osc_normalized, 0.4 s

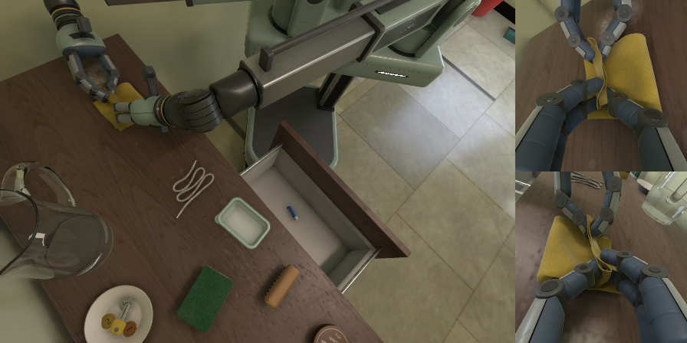R 373 -606 252, 76 49 -42, 65 -65 40, 0, tips 0 -6 147, 12 7 148, -12 6 148. L 415 -550 253, -27 -77 -57, -60 60 -53, 0, tips 0 6 147, 12 -6 148, -12 -5 148. Camera 726 -295 759, -37 10 -92, -7 99 14

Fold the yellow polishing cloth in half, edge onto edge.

[0.000, 0.000, 0.000, 0.000, 0.000, 0.000, 0.64, 0.000, -0.169, 0.019, 0.000, 0.133, 0.011, 0.000, 0.143, 0.013, 0.001, -0.001, 0.005, 0.000, 0.000, 0.000, 0.64, 0.000, 0.160, 0.014, 0.000, -0.149, 0.011, 0.000, -0.138, 0.013]
